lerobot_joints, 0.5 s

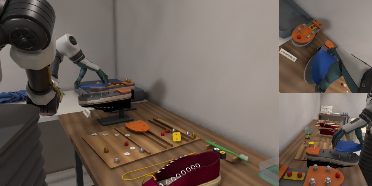R joints 42 -10 85 -44 -104 52, 559 -252 193, 0 1 -100, 41 -91 0, 96, tips 15 -22 117, 21 114 120, 5 113 121, -13 113 117, -29 105 102. Torso joints 339. Base. Camera -530 -368 418, 97 -10 -24, -10 -99 -1
{"j1.pos": 41.7, "j2.pos": -10.3, "j3.pos": 84.6, "j4.pos": -44.1, "j5.pos": -104.4, "j6.pos": 52.2, "grip.pos": 100, "thumb_x.pos": 14.9, "thumb_y.pos": -21.9, "thumb_z.pos": 117.5, "index_x.pos": 21.1, "index_y.pos": 113.7, "index_z.pos": 120.1, "middle_x.pos": 4.8, "middle_y.pos": 113.5, "middle_z.pos": 121.4, "ring_x.pos": -12.6, "ring_y.pos": 113.5, "ring_z.pos": 117.4, "little_x.pos": -28.6, "little_y.pos": 104.9, "little_z.pos": 101.8, "t1.pos": 339.3, "forward.pos": 0.0, "left.pos": 0.0, "turn_left.pos": 0.0}

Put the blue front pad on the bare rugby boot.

{"j1.pos": 40.6, "j2.pos": -11.2, "j3.pos": 81.5, "j4.pos": -45.8, "j5.pos": -102.5, "j6.pos": 56.7, "grip.pos": 100, "thumb_x.pos": 14.1, "thumb_y.pos": -18.9, "thumb_z.pos": 118.5, "index_x.pos": 20.6, "index_y.pos": 108.1, "index_z.pos": 122.2, "middle_x.pos": 5.0, "middle_y.pos": 110.4, "middle_z.pos": 122.2, "ring_x.pos": -12.4, "ring_y.pos": 111.9, "ring_z.pos": 118.3, "little_x.pos": -28.5, "little_y.pos": 104.8, "little_z.pos": 101.9, "t1.pos": 339.3, "forward.pos": -0.1, "left.pos": -0.1, "turn_left.pos": 0.0}
